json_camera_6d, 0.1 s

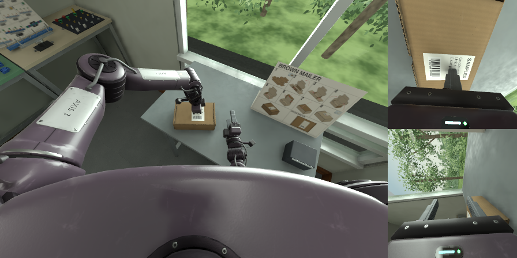R 192 -61 681, 2 -86 50, 0 50 87, 70. L 31 -111 774, 17 28 94, 0 -96 29, 0. Base. Head 0 63. Camera 731, 0 -45 -89
{"right": {"position": [0.192, -0.061, 0.681], "rotation": [1.000, 0.020, -0.009, -0.003, 0.502, 0.865], "gripper": 0.070}, "left": {"position": [0.031, -0.111, 0.774], "rotation": [-0.985, 0.051, 0.166, -0.001, -0.958, 0.288], "gripper": 0.000}, "base": [0.000, 0.000, 0.000], "head": [0.000, 1.101]}

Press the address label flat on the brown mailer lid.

{"right": {"position": [0.219, -0.066, 0.675], "rotation": [1.000, 0.021, -0.010, -0.002, 0.501, 0.866], "gripper": 0.070}, "left": {"position": [0.032, -0.111, 0.773], "rotation": [-0.985, 0.051, 0.167, -0.001, -0.958, 0.288], "gripper": 0.000}, "base": [0.000, 0.000, 0.000], "head": [0.002, 1.099]}
